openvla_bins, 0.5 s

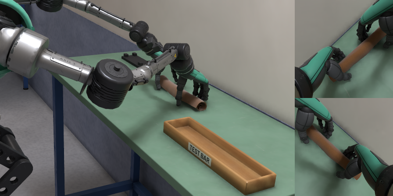R 134 4 1538, -11 88 45, 75 -23 62, 64, tips 15 7 125, 21 85 126, 4 86 125, -13 87 122, -27 89 109. L 79 -44 1651, 1 97 25, -98 7 -20, 64, tips 15 -7 125, 21 -86 125, 4 -87 125, -12 -87 121, -26 -83 111. Base. Camera 1427, 5 -93 -36

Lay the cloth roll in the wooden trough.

128 128 128 128 128 128 142 128 133 128 127 126 128 128 126 128 128 125 128 128 126 128 128 128 128 128 128 128 146 128 125 128 128 132 128 128 132 128 128 131 128 128 129 128 128 128 128
